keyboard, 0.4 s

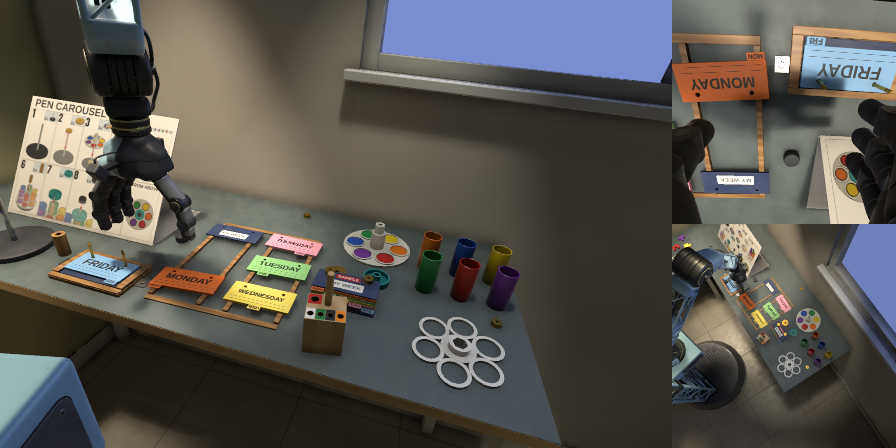R -336 354 598, 0 100 2, -97 -1 24, 137, tips 0 -81 176, 30 79 178, 0 79 178, -30 79 178. Camera 1268, 4 48 88, 100 -9 0

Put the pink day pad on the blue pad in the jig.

> d91 w37 x1
